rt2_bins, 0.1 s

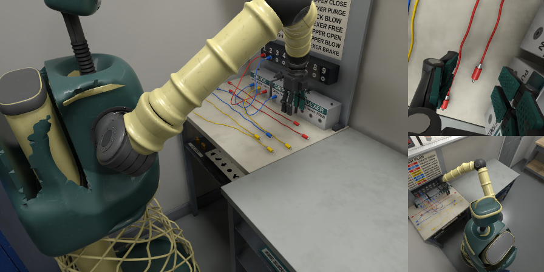R 772 -83 951, 0 0 -100, 100 9 0, 58. Base. Camera -24 -911 1585, 35 75 -56, 88 -47 -9

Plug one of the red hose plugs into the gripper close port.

0 129 128 125 128 128 126 123 128 128 128
